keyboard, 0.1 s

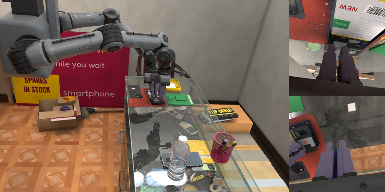R 150 662 1178, 1 100 -1, 10 -1 -99, 9. L 123 724 1277, 14 73 -67, 98 1 22, 10. Base. Camera 1723, 5 50 87, 100 -9 0

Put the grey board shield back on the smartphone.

R> x9 L> d1 f1 x3
